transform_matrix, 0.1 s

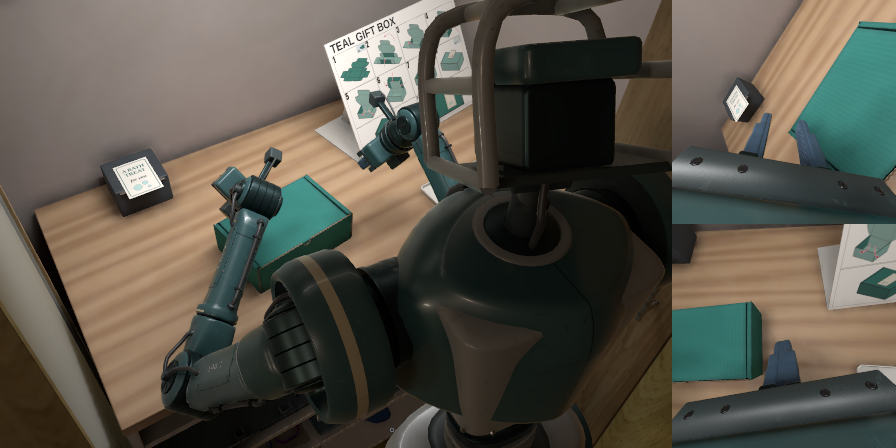R 574 -104 148, 54 20 -82, 39 -92 3, 0. L 569 180 167, 76 3 -64, -56 -48 -68, 34. Base. Camera -295 362 1000, 63 -29 -73, -42 -91 0
right matrix: 0.750 0.387 0.537 0.574 0.332 -0.922 0.201 -0.104 0.572 0.027 -0.820 0.148; gripper: 0.000
left matrix: 0.325 -0.557 0.764 0.569 -0.879 -0.476 0.028 0.180 0.348 -0.681 -0.644 0.167; gripper: 0.034
base: 0.000 0.000 0.000

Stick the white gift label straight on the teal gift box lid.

right gripper: 0.001
left matrix: 0.329 -0.545 0.771 0.574 -0.878 -0.477 0.037 0.183 0.348 -0.689 -0.635 0.166
